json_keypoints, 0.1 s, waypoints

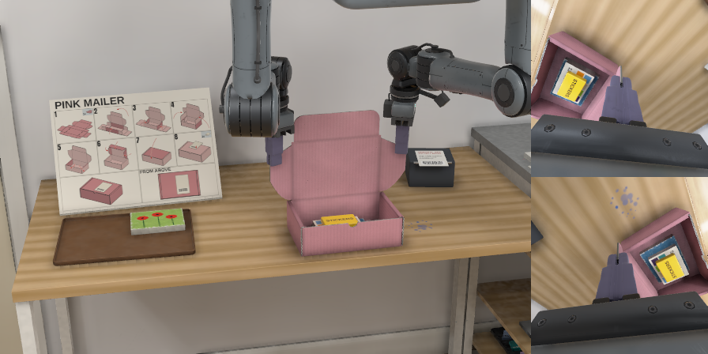R 370 -150 933, 5 0 -100, -91 40 -5, 2. L 370 156 931, 5 0 -100, 92 40 4, 2. Base. Camera -1344 467 1585, 92 -15 -37, -18 -98 -2
{"right": {"points": [363.5, -150.0, 1052.8, 379.6, -154.2, 933.5, 359.5, -145.3, 932.5]}, "left": {"points": [364.2, 156.4, 1051.3, 380.3, 160.6, 932.0, 360.0, 151.9, 931.0]}, "base": [0.0, 0.0, 0.000]}

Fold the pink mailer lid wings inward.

{"right": {"points": [338.6, -141.3, 1047.4, 359.2, -148.9, 928.9, 342.3, -133.6, 927.1]}, "left": {"points": [336.9, 150.5, 1045.9, 357.3, 157.5, 927.3, 340.2, 142.4, 925.7]}, "base": [-0.3, -0.4, 0.001]}
